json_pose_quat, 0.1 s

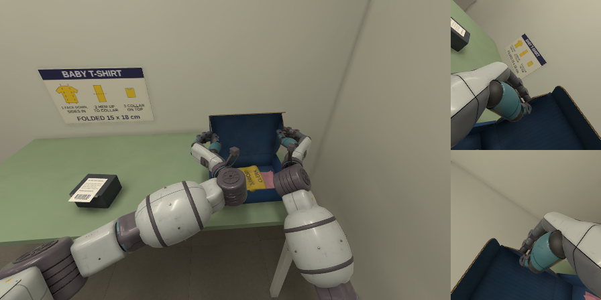R 872 -289 1002, 96 27 1, 27 -96 0, 1, tips 21 46 153, 30 67 154, 6 68 155. L 868 -13 999, 96 -28 0, -28 -96 0, 1, tips 21 -51 152, 29 -72 153, 5 -73 154. Base. Head -5 35. Camera 232 -7 1380, 82 -7 -57, -9 -100 0
{"right": {"position": [0.872, -0.289, 1.002], "rotation": [0.096, -0.697, -0.095, -0.704], "gripper": 0.001, "thumb": [0.021, 0.046, 0.153], "index": [0.030, 0.067, 0.154], "middle": [0.006, 0.068, 0.155]}, "left": {"position": [0.868, -0.013, 0.999], "rotation": [0.100, 0.700, -0.099, 0.700], "gripper": 0.001, "thumb": [0.021, -0.051, 0.152], "index": [0.029, -0.072, 0.153], "middle": [0.005, -0.073, 0.154]}, "base": [0.000, 0.000, 0.000], "head": [-0.088, 0.609]}

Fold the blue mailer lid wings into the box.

{"right": {"position": [0.864, -0.287, 0.997], "rotation": [0.098, -0.697, -0.097, -0.704], "gripper": 0.000, "thumb": [0.021, 0.054, 0.151], "index": [0.030, 0.061, 0.152], "middle": [0.006, 0.066, 0.154]}, "left": {"position": [0.861, -0.014, 0.992], "rotation": [0.102, 0.700, -0.101, 0.699], "gripper": 0.000, "thumb": [0.022, -0.057, 0.150], "index": [0.029, -0.067, 0.152], "middle": [0.006, -0.071, 0.153]}}
